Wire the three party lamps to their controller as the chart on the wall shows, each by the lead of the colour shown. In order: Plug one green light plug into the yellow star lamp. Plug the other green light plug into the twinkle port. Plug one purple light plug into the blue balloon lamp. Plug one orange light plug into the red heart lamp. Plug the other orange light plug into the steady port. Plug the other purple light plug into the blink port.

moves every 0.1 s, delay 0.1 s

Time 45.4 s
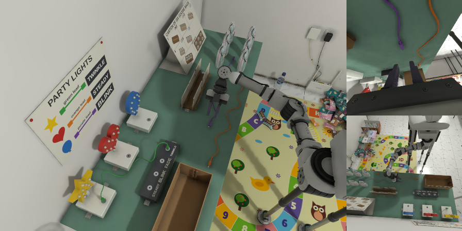C554 R553760438477577440593499463029e640722420

R501503500e501499500
R501508500500499500500e501501499
R500514501e499504499
R500520501500499500500e497508499
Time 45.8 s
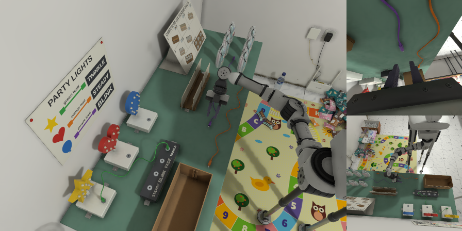C554 R553763438477577440593499464029e639722420

R501523501500499500500e498509498
R501523500500499500500
R500520500
R500516500500499500500
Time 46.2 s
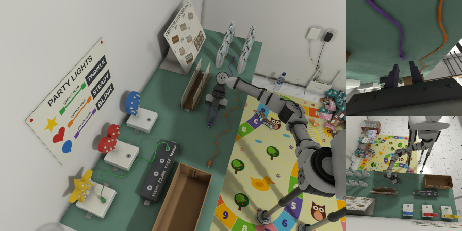C554 R554771438478576439594499465029e638725420

R500512501
R500508500
R500505500
R500504500
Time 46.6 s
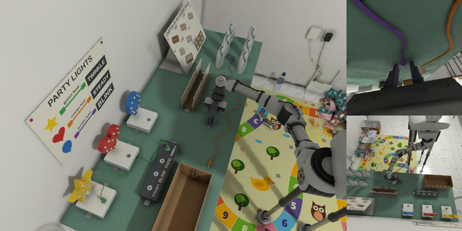C554 R554776439479576439594499466029e637728419

hold
hold
R500502500501500500471
hold
hold
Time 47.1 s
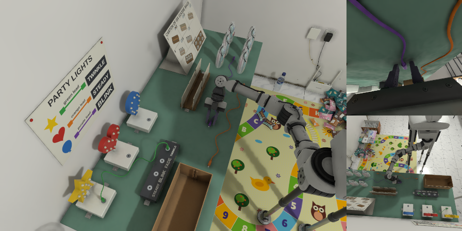C554 R554776439479577440594500466029e637729419

hold
hold
hold
hold
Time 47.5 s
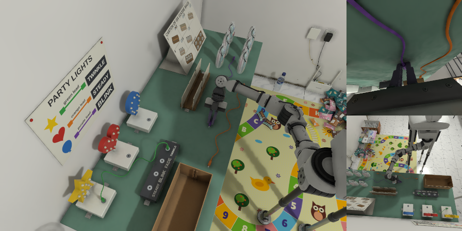C554 R554776439479577440594500466011e638729419

hold
R499498500
R499491499
R499476499e503488503
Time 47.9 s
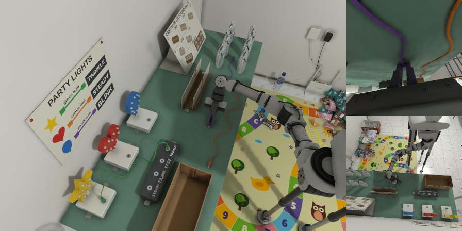C554 R554775439479577440594500466011e638728419

R500459499e504479505
R497448493503498501500e506474505
R491445482508494503500e507473504
R485452471512491505500e506476503
